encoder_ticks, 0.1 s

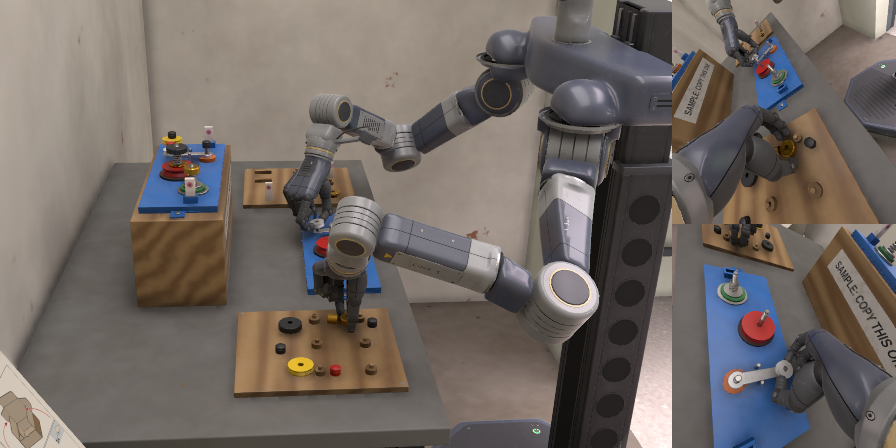R joints 34 55 -61 96 62 -85 -2, 482 -68 16, -13 0 -99, 64 77 -8, 13, tips 17 28 106, 18 65 108, 6 45 62, -10 42 56, -22 42 51. L joints 65 65 -68 83 97 -95 -69, 454 286 16, 0 0 -100, -8 100 0, 37, tips 15 -21 124, 24 -73 126, 7 -73 125, -10 -40 66, -21 -39 59. Torso joints 491. Base. Camera 588 1461 693, -9 -91 -40, -100 9 2
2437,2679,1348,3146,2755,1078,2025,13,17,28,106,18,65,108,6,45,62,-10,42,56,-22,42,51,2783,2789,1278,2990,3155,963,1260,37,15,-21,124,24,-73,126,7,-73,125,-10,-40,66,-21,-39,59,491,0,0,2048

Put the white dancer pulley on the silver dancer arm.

2443,2668,1326,3145,2745,1099,2024,0,17,31,105,19,60,106,6,44,63,-11,42,56,-22,42,51,2784,2787,1277,2990,3153,965,1258,37,15,-21,124,24,-73,126,7,-73,125,-10,-40,66,-21,-40,58,492,0,0,2048
